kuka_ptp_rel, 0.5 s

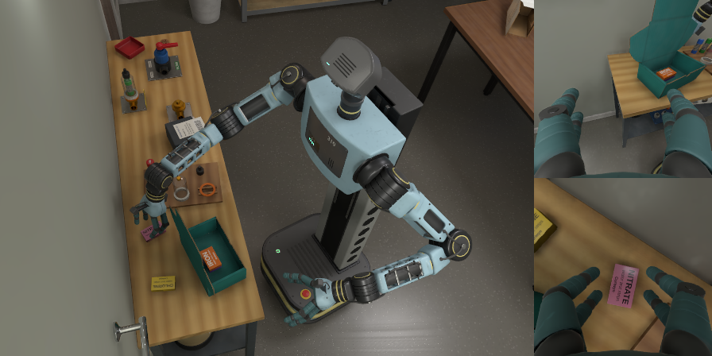R joints 52 17 -42 58 40 -73 95, 662 -172 59, 35 12 -93, 31 -95 0, 60, tips 19 -38 131, 19 38 131, -19 38 131, -19 -38 131. L joints -49 38 34 135 84 -39 51, 407 306 162, 77 -45 -45, -50 -87 0, 112, tips 19 66 131, 19 -66 131, -19 -66 131, -19 66 131. Torso joints 720. Base. Camera 768 670 1470, -32 -48 -82, -86 50 5

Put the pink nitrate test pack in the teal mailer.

R: PTP_REL {A1 0.22, A2 -3.02, A3 -0.21, A4 -7.77, A5 -0.61, A6 5.23, A7 -2.62}
R: GRIP(59.6)
